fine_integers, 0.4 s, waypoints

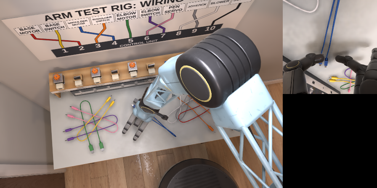R 598 258 36, 8 10 -99, -69 72 2, 30, tips 0 -28 158, 30 125 157, 0 26 161, -30 124 157. Base. Camera 362 338 1157, 28 -8 -96, -27 -96 0
59805,25829,3645,-11269,28159,974,3049,0,-2789,15788,3034,12457,15688,0,2590,16066,-3034,12406,15722,0,0,0

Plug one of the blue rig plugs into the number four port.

57810,25506,1362,-10329,29051,559,3009,0,-2707,15820,3034,12387,15758,0,2599,16058,-3034,12434,15697,7,0,-3
